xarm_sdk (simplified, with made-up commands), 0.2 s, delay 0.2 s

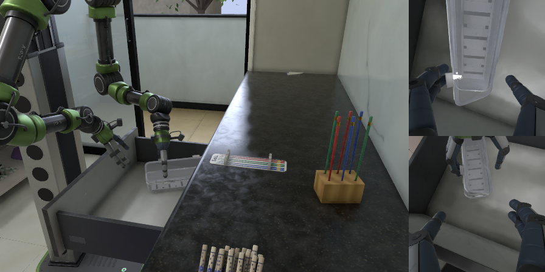R 194 -61 158, 54 14 -83, 25 -97 0, 114, tips 0 -66 145, 12 65 147, -12 65 146. L 334 -34 99, 0 1 -100, 25 -97 -1, 103, tips 0 62 145, 12 -58 146, -12 -59 146. Base. Camera 586 -1111 727, -8 91 -42, 100 8 -1
right.set_servo_cartesian([194.0, -60.8, 158.4, 180.0, -34.1, 14.7])
right.set_gripper_position(772)
right.move_thumb(0.0, -66.4, 145.2)
right.move_index(11.5, 65.4, 147.0)
right.move_middle(-11.5, 65.0, 146.3)
left.set_servo_cartesian([334.4, -33.7, 99.1, -179.7, 0.0, 14.7])
left.set_gripper_position(697)
left.move_thumb(0.0, 62.0, 145.0)
left.move_index(11.5, -57.5, 146.1)
left.move_middle(-11.5, -59.5, 146.2)
base.move(0.0, 0.0, 0.0)

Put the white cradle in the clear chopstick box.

right.set_servo_cartesian([194.3, -61.3, 158.1, 180.0, -34.1, 14.8])
right.set_gripper_position(773)
right.move_thumb(0.0, -67.4, 145.6)
right.move_index(11.5, 65.2, 147.0)
right.move_middle(-11.5, 64.8, 146.0)
left.set_servo_cartesian([340.6, -55.1, 128.6, -179.9, 0.1, 14.7])
left.set_gripper_position(695)
left.move_thumb(0.0, 61.0, 145.0)
left.move_index(11.5, -57.3, 146.0)
left.move_middle(-11.5, -59.9, 146.1)
